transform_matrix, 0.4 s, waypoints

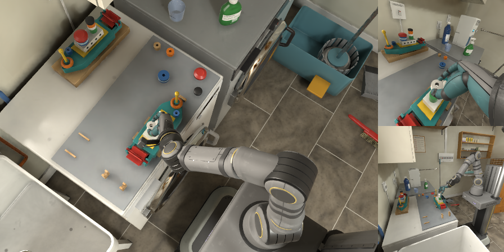R 502 -47 151, 51 16 -84, 28 -96 -2, 13, tips 13 21 104, 13 56 105, 6 38 53. Base. Camera 244 220 1264, 14 -28 -95, -82 -57 5
matrix: 0.812 0.283 0.510 0.502 0.231 -0.959 0.164 -0.047 0.536 -0.016 -0.844 0.151; gripper: 0.013; thumb: 0.013 0.021 0.104; index: 0.013 0.056 0.105; middle: 0.006 0.038 0.053
base: 0.000 0.000 0.000

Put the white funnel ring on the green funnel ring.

matrix: 0.812 0.283 0.510 0.502 0.231 -0.959 0.164 -0.047 0.536 -0.015 -0.844 0.143; gripper: 0.000; thumb: 0.013 0.030 0.102; index: 0.014 0.048 0.103
